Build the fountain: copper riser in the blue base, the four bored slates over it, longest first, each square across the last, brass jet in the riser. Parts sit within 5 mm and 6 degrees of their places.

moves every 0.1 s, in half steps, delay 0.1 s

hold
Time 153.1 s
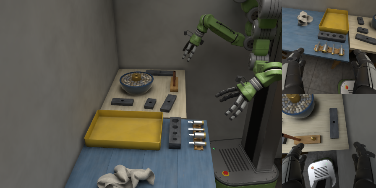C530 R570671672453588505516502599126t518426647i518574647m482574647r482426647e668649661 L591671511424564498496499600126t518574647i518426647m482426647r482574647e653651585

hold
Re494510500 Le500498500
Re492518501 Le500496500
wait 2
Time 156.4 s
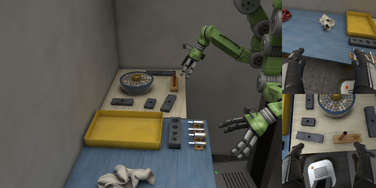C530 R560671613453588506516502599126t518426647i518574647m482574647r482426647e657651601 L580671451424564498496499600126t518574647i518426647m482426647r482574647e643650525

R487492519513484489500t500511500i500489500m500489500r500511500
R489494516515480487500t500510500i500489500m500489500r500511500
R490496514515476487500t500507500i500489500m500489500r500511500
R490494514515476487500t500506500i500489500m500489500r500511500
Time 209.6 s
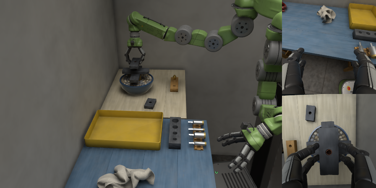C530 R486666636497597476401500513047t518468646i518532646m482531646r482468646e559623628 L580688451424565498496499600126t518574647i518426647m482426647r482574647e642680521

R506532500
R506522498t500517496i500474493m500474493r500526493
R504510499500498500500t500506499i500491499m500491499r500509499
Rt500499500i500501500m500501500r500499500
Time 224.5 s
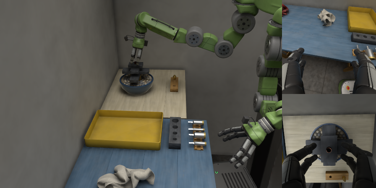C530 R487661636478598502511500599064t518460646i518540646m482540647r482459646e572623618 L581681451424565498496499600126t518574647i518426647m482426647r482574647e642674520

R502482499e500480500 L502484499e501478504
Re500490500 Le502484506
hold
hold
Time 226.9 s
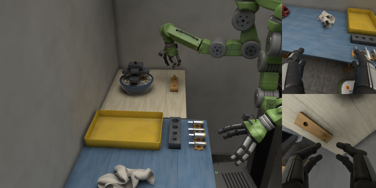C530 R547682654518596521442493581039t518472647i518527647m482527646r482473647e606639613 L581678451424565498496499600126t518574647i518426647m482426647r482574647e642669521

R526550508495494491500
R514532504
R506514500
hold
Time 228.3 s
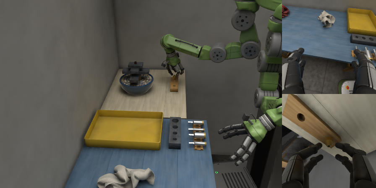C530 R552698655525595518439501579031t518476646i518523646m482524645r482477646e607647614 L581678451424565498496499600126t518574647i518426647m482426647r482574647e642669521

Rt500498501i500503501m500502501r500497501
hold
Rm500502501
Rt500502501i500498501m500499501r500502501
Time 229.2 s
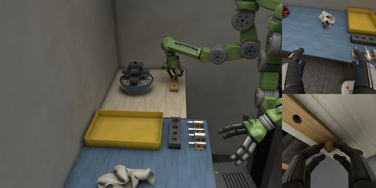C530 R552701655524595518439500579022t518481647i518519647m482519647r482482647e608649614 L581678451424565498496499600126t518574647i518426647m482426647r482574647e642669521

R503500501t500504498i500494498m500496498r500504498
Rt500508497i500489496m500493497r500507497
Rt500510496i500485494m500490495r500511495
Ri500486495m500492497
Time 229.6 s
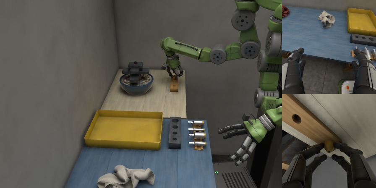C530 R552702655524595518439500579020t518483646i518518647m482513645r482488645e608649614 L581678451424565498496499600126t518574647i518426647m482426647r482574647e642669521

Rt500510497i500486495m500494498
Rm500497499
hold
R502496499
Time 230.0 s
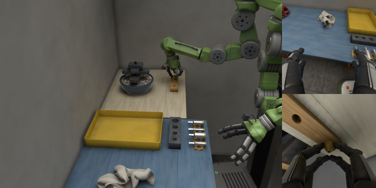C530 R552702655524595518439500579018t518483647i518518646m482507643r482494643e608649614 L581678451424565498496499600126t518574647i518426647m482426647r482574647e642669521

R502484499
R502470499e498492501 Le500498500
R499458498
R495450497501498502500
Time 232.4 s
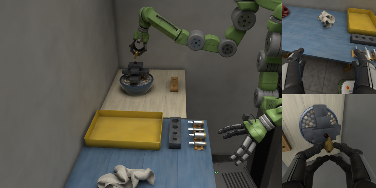C530 R490651640473594522406470513018t518483647i518518646m482507643r482494643e574627614 L580678451424565498496499600126t518574647i518426647m482426647r482574647e642668521

hold
hold
hold
R502508499
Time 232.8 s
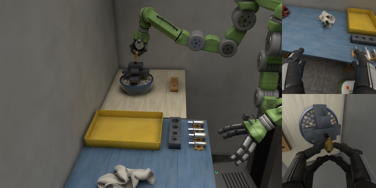C530 R490651640473594522406470513018t518483647i518518646m482507643r482494643e574628614 L581678451424565498496499600126t518574647i518426647m482426647r482574647e642668521

R502518499499502498500
R502518499
R502514499
R504510501
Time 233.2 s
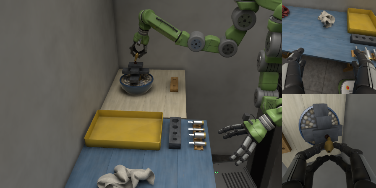C530 R490655640474594522406471514018t518483647i518518646m482507643r482494643e574629614 L581678451424565498496499600126t518574647i518426647m482426647r482574647e642668521

R506506500
R506504500
R504502501499500498500
R497500499504500488500
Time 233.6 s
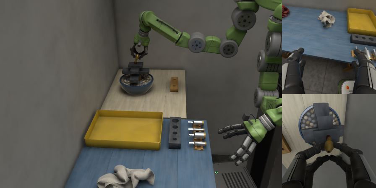C530 R490657641474594522406471514018t518483647i518518646m482507643r482494643e575630614 L581678451424565498496499600126t518574647i518426647m482426647r482574647e642668521

R492498496507500477500
R490498495509500470500e447454492 Le500498500
R488498496509500470500
R487500494510498472500
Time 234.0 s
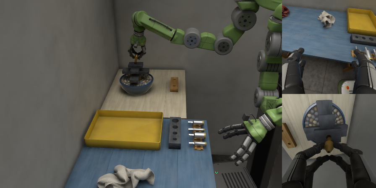C530 R488657640491596526402487514018t519483647i518518646m482507643r482494643e568623614 L580678451424565498496499600126t518574647i518426647m482426647r482574647e642668521

R489498493510498473500
R496496495506500485500
hold
hold
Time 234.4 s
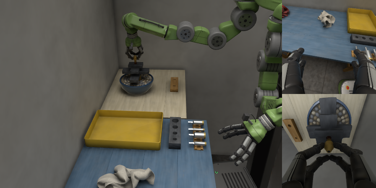C530 R487657639506595531401502513018t518483647i518518646m482507643r482494643e559613612 L580679451424565498496499600126t518574647i518426647m482426647r482574647e642668522

hold
R503508501500500500500
R500518500
R502520499
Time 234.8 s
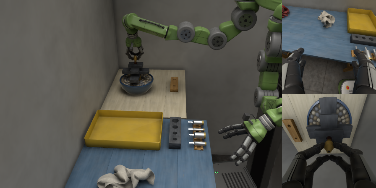C530 R487658640506595531401502513018t518483647i518518646m482507643r482494643e559614612 L581678451424565498496499600126t518574647i518426647m482426647r482574647e642668522

R502516499501500497500t500508497i500490497m500498499r500502499
Rt500503499i500496499m500499500r500501500
R504500499500500500500t500499500i500501500m500501500r500499500
Rt500499500i500501500r500499500
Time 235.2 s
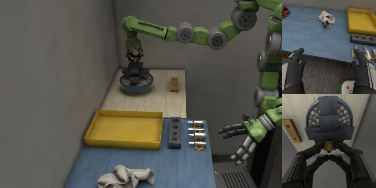C530 R487661640507595532401503513020t518483647i518518646m482508643r482494643e558615612 L581678451424565498496499600126t518574647i518426647m482426647r482574647e642668522

Rt500498500i500502500m500502500r500498500
Rt500497500i500502500m500503500r500497500
Rt500494500i500505500m500508501r500491501
Rt500492500i500509500m500514503r500484503
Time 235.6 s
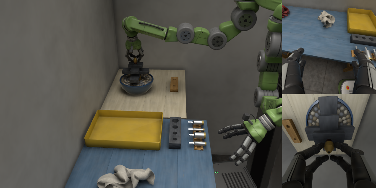C530 R487661640507595532401503513025t518480647i518521647m482510643r482491643e558615612 L580678451424565498496499600126t518574647i518426647m482426647r482574647e642668522

Ri500506500m500514503r500485503
Ri500503500m500511502r500489502
Rr500494501
Rm500504501r500496501
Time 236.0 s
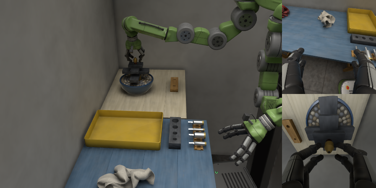C530 R487661640507595532401503513039t518473647i518528647m482524646r482476646e558615612 L581678451424565498496499600126t518574647i518426647m482426647r482574647e642668522

hold
hold
R503482501t500497500i500503500m500504500r500496500
R505462503
R512442517500504500500
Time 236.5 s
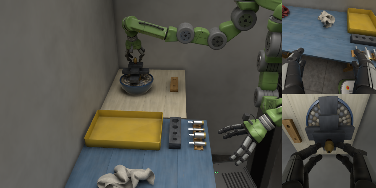C530 R487659640507595532401503513041t518471647i518529647m482529647r482471647e558613612 L580678451424565498496499600126t518574647i518426647m482426647r482574647e642668522

R522434535500510500500m500501500
R532434553500514500500
R538442563500516500500
R540452569500516500500
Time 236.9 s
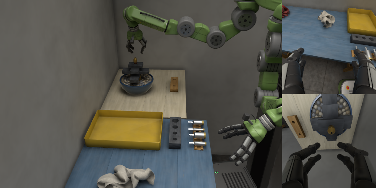C530 R491647647508595531402502519044t518470647i518530647m482530647r482469647e560606615 L581679451424565498496499600126t518574647i518426647m482426647r482574647e642668522

R541460573500518500500
R542476570500516500500
R538490565499512498500
R526506542499508498500
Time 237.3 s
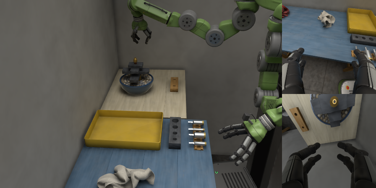C530 R499639662511595530405502531045t518470647i518530647m482530647r482469647e564601623 L581678451424565498496499600126t518574647i518426647m482426647r482574647e642668522

R513514519
R506512504
R504502499
hold
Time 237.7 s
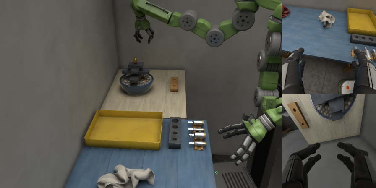C530 R502641668513595529406503534045t518470647i518530647m482530647r482469647e565602626 L581678451424565498496499600126t518574647i518426647m482426647r482574647e642668522

hold
hold
hold
hold
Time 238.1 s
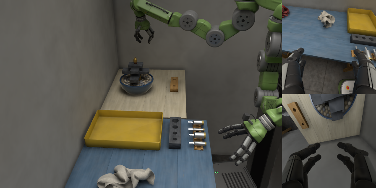C530 R502641668513595529406503534045t518470647i518530647m482530647r482469647e565602626 L581678451424565498496499600126t518574647i518426647m482426647r482574647e642668522

hold
hold
hold
hold
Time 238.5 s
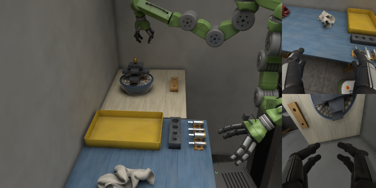C530 R502641668513595529406503534045t518470647i518530647m482530647r482469647e565602626 L580678451424565498496499600126t518574647i518426647m482426647r482574647e642668522

hold
hold
hold
hold
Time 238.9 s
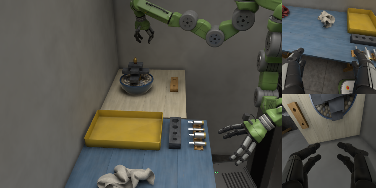C530 R502641668513595529406503534045t518470647i518530647m482530647r482469647e565602626 L581678451424565498496499600126t518574647i518426647m482426647r482574647e642668522

done
